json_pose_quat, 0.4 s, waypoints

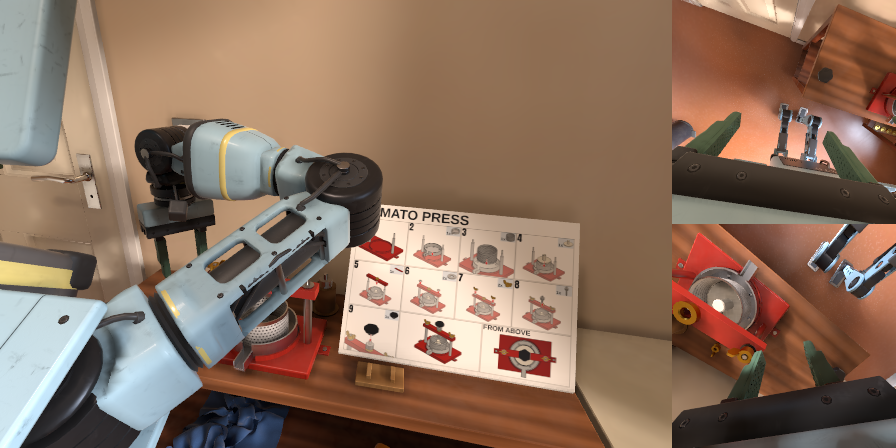R 418 -160 175, 0 0 -100, -73 69 -1, 52. L 387 191 351, 0 0 -100, 0 -100 0, 110. Base. Camera -105 -489 484, 93 10 -36, 12 -99 4
{"right": {"position": [0.418, -0.160, 0.175], "rotation": [0.001, -0.395, 0.919, -0.002], "gripper": 0.052}, "left": {"position": [0.387, 0.191, 0.351], "rotation": [0.001, 1.000, 0.001, 0.000], "gripper": 0.110}, "base": [0.000, 0.000, 0.000]}

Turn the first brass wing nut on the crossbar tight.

{"right": {"position": [0.447, -0.182, 0.175], "rotation": [0.001, -0.492, 0.871, -0.001]}, "left": {"position": [0.388, 0.191, 0.350]}}
